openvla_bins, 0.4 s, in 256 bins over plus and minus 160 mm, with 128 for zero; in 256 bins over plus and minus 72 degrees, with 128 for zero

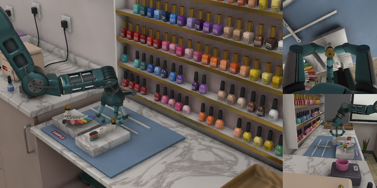R -113 116 1697, 0 91 42, -17 41 -89, 28, tips 0 -22 136, 19 11 136, -19 11 136. Base. Camera 1709, -1 -91 -43

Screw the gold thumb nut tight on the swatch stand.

128 128 128 128 48 90 51 128 127 129 128 128 128 128 128 129 128 128 128
